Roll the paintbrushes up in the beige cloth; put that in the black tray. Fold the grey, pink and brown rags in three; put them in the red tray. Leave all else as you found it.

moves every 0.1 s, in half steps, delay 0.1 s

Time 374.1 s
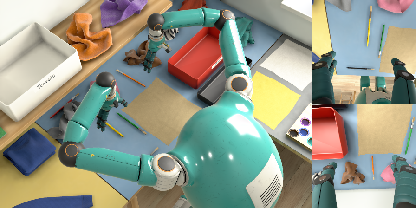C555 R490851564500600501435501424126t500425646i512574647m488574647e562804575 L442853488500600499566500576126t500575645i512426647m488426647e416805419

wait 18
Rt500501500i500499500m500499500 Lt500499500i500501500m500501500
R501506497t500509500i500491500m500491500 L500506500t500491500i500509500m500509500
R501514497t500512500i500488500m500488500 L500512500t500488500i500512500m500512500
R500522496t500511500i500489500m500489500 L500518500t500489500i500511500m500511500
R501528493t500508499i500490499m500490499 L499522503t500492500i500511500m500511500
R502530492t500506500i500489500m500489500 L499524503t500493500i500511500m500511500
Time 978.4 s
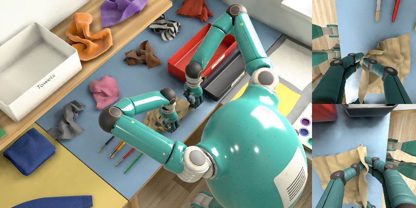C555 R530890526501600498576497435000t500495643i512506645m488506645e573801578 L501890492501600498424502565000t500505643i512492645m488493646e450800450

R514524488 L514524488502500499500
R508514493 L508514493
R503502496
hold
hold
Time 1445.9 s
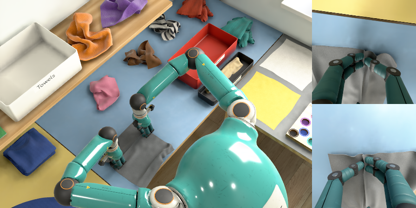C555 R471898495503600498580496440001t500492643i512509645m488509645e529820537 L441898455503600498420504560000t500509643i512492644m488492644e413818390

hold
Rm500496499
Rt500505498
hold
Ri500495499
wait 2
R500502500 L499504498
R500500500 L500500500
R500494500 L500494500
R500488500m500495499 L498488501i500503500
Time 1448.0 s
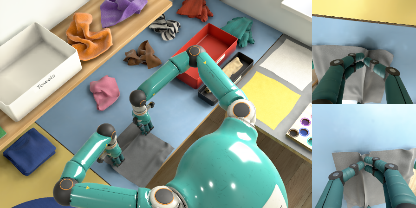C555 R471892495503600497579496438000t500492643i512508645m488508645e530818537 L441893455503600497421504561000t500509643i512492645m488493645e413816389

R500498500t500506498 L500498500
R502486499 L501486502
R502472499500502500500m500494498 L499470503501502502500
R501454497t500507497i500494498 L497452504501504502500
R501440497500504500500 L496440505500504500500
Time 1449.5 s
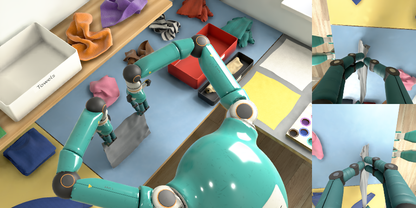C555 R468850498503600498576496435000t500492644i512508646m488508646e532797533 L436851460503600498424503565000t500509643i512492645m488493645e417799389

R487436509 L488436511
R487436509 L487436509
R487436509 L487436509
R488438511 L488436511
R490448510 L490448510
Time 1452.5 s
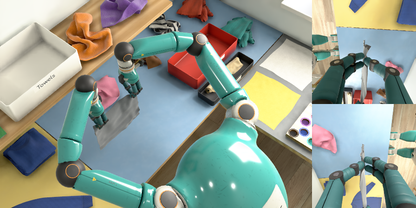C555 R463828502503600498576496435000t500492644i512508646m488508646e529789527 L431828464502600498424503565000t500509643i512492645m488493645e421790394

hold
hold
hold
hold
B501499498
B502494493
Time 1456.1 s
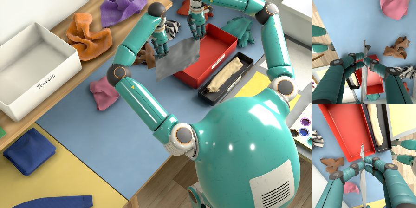C555 R535828581501600497555497416000t500492644i512508646m488508646e604789567 L494828553502600497445504584000t500509643i512493645m488493645e457789493

R529502548502492499500 L537500534502492499500
R529500548502492499500 L537500534502490499500
R528500546500490500500 L537500534500490500500
R526500547500490500500 L537500534500492500500
R527500549500492500500 L537500534500492500500
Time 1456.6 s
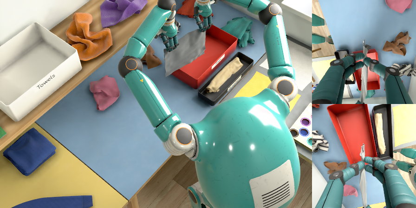C555 R543828593502600497562496421000t500492644i512508646m488508646e607791568 L504828563502600497439504579000t500509643i512493645m488493645e468788501

R528500546500492500500 L538500536500492500500
R528500546503492501500 L538500536502490499500
R528500546503490501500 L538500536502490499500
R526500547500490500500 L537500534501492502500
R527500549500492500500 L537500534501492502500
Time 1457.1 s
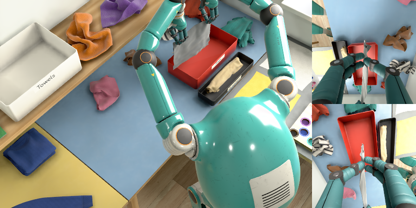C555 R551828606502600497568497427000t500492644i512508646m488508646e608792569 L514828573502600497432504573000t500509643i512493645m488493645e482789509

R526500547502492499500 L540500535500490500500
R528500546502490499500 L539500538500490500500
R528500546500490500500 L539500538500492500500
R526500547500492500500 L538500536502492499500
R518500538502494499500 L532502530502492499500
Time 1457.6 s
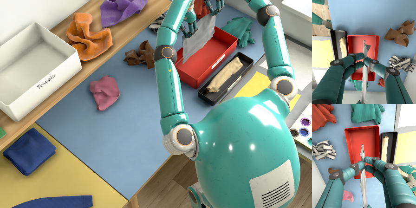C555 R558828619502600497574496433000t500492644i512508646m488508646e604794569 L525828583503600497426504567000t500508643i512493645m488493645e503792516

R514500526503494501500 L522500520
R508498514 L511500508501498502500e574512505
hold
hold
hold
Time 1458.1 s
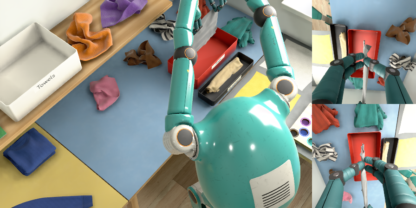C555 R560828623502600498576497435000t500492644i512508646m488508646e602794569 L528828585503600498425503566000t500508643i512493645m488493645e517794516

hold
hold
hold
hold
hold
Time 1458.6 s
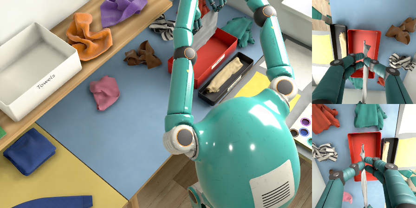C555 R560828623502600498576497435000t500492644i512508646m488508646e602794569 L528828585503600498425503566000t500508643i512493645m488493645e517794516

hold
hold
hold
hold
hold
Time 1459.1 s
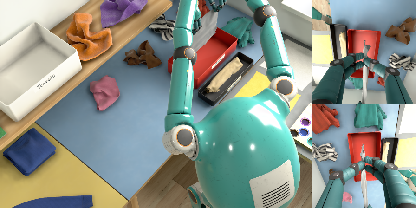C555 R560828623502600498576497435000t500492644i512508646m488508646e602794569 L528828585503600498425503566000t500508643i512493645m488493645e517794516

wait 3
R498506501 L496506502
R497514504 L496512505
R494522506497500499500 L493520508
R493526508 L490526510
R493530508 L488530511
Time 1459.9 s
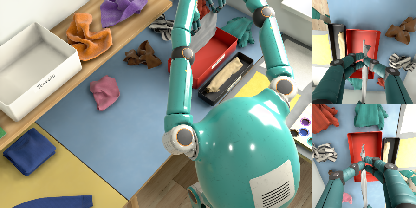C555 R559832624503600497576496435000t500492644i512508646m488508646e601796569 L526832587503600498425503566000t500508643i512493645m488493645e514796517

R492530507 L490528510
R494530506 L491528509
R494528506 L493530508500498500500
R494528506 L493530508
R494532506 L494530506
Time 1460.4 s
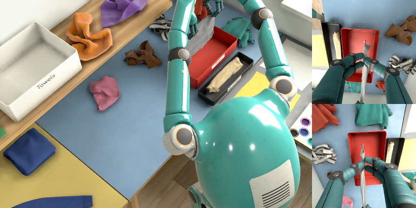C555 R557840625503600497576496435000t500492644i512508646m488508646e600800570 L524840589503600498424503565000t500508643i512493645m488493645e511799518

R496532505 L495532503
R495530503 L496530505e478518505
R500530500 L497528504
R504530500 L502530499
R507528496 L506528494
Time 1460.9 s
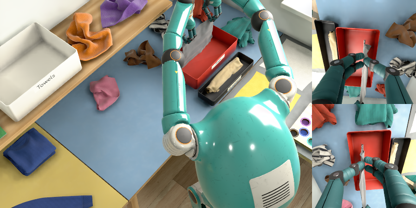C555 R557848626503600497576496435000t500492644i512508646m488508646e603804572 L523849590503600498424503565000t500508643i512493645m488493645e504803519

R510526490 L510526490
R514524488 L514524488
R516524487 L516524487
R516522484 L517522486
R518520483 L516522484
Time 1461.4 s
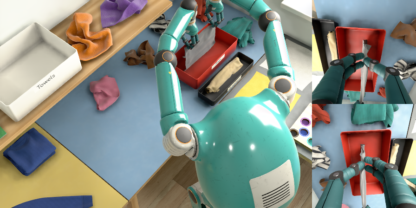C555 R560855623503600497576496435000t500492644i512508646m488508646e612806573 L527855586502600498424503565000t500508643i512493645m488493645e497804519

R519520485 L518522483
R517520486 L519520485
R518520483 L519520485
R518522483 L516520484
R519520485e529496495 L516520484
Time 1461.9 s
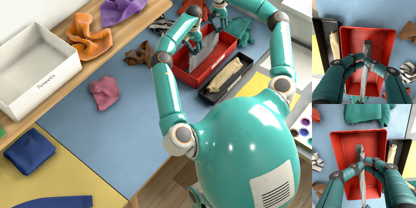C555 R565861618503600497576496435000t500492644i512508646m488508646e621808573 L532861582502600498424503565000t500508643i512493645m488493645e493805519

R519520485e526496497 L519520485
R519520485500502500500e529506498 L519520485
R518520483e529504495 L519520485
R518524483e526508497 L518526483
R519520485e526510497 L518522483
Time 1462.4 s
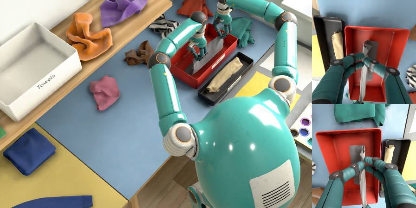C555 R571867614503600497575496434000t500492644i512508646m488508646e629809572 L537868577502600498424503565000t500508643i512493645m488493645e492807519

R517516486e523504496 L519516485
R519524485e522502495 L518524483
R518522483e524502494 L517522486
R518518483 L517518486
R516516487 L516514487
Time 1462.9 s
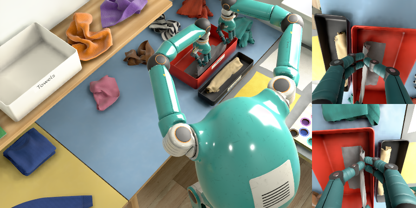C555 R575872610502600498575497434000t500492644i512508646m488508646e636810571 L542872574503600498424503565000t500508643i512493645m488493645e491809519

R511514492 L510512490
L506506494
L502502499
R500500500
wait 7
R500504500499500498500 L500504500499502498500
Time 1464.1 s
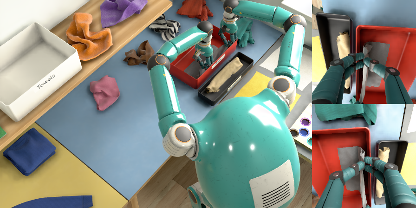C555 R577874609503600497575496434000t500492644i512508646m488508646e637810570 L543874572503600498424503565000t500508643i512493645m488493645e491809519

R498508501497500495500 L498508501497502495500
R494510506494500494500 L494512506494500494500
R489510508494498494500 L490512508494500494500
R488508511493498492500 L489510508493500492500
R486506512495500491500 L485506510493500492500
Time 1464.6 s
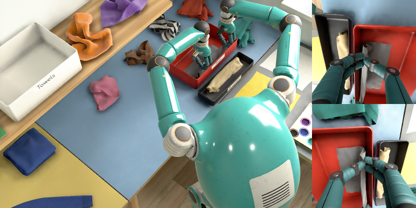C555 R575876610508599493575489435000t500492644i512508646m488508646e631812572 L542877574508599493425511565000t500508643i512493645m488493645e490813519

R484506513496500493500 L484506513494500494500
R484508513497500495500 L484508513495500496500
R486508512498500496500 L486508512498500496500
R486508512498500496500 L486508512498500496500
R486508512 L486508512
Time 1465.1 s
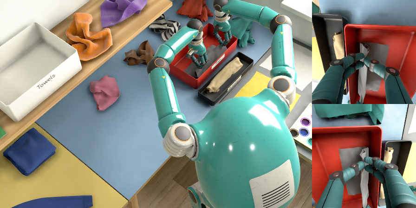C555 R571878614513599490575484435000t500492644i512508646m488508646e622814574 L538879577513599489426517565000t500508643i512493645m488493645e491816520

R486510512496500497500 L486508512498500496500
R488510511 L486510512
R485512510499500498500 L486512512497500499500
R487512509 L488512511497500499500
R489512508499500498500 L490512510
